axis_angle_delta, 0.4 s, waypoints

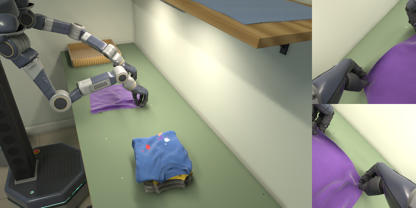R 609 -209 796, -3 -1 -100, 97 23 -3, 0, tips 16 38 125, 22 52 126, 4 48 126, -13 47 122, -28 49 110. L 616 27 796, 0 0 -100, -99 14 0, 0, tips 15 -38 125, 21 -51 126, 4 -48 126, -12 -47 121, -28 -49 109. Base. Camera 336 -1324 1563, 26 79 -56, 95 -30 1

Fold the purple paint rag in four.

right position: -0.1 -0.1 0.6; rotation: 0.37 -0.93 0.00 1.0; thumb: 0.1 2.1 -0.8; index: -0.2 -1.3 -0.5; middle: 0.0 -0.6 -0.3; ring: 0.0 0.0 0.0; little: 0.0 0.1 0.0
left position: 0.0 0.0 0.7; rotation: 0.16 -0.99 0.00 0.9; thumb: 0.2 -2.0 -0.7; index: -0.1 1.2 -0.4; middle: 0.1 0.6 -0.3; ring: 0.0 0.0 0.0; little: 0.0 0.0 0.0
base: 0.0 0.0 0.0
